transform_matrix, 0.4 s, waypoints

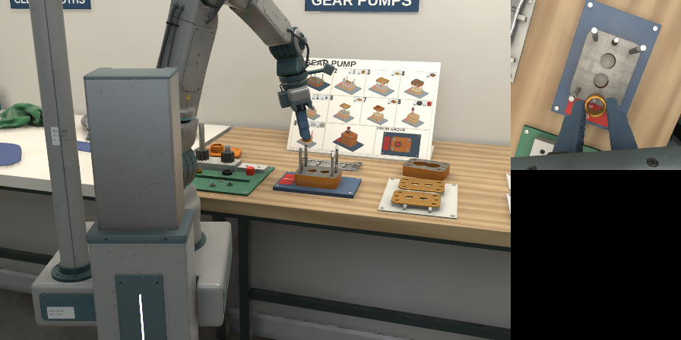R 345 -305 130, 3 -21 -98, -99 -12 0, 21. Camera -1068 -212 492, 95 2 -31, 2 -100 -1
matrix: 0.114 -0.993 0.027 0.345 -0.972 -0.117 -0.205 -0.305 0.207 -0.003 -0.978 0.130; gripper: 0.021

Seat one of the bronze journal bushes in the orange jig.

matrix: -0.041 -0.999 -0.009 0.329 -0.977 0.042 -0.211 -0.350 0.211 0.000 -0.977 0.075; gripper: 0.000
